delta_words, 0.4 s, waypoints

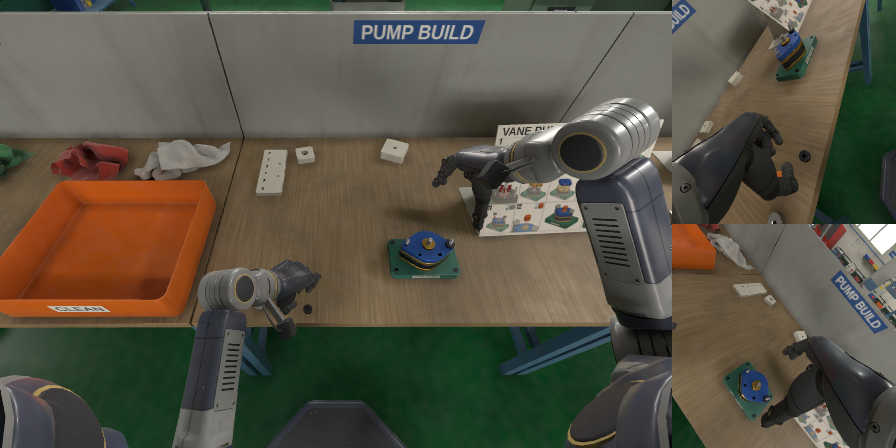R 220 405 356, 0 100 0, -39 0 92, 95, tips 15 -8 124, 23 102 125, 6 102 125, -10 40 66, -21 39 59. L -79 646 273, 1 100 0, -69 1 -73, 18, tips 17 -24 106, 17 -70 108, 6 -44 74, -10 -40 66, -21 -39 59. Base. Head 0 53. Camera 706, 0 80 60, 100 0 0

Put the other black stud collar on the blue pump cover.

R right 1t500500500i500499500m500500500r500500500l500500500 L right 9 down 65 near 2 cw 2 tipleft 1 open 1t500500500i500500500m500500500r500500500l500500500 B500500500
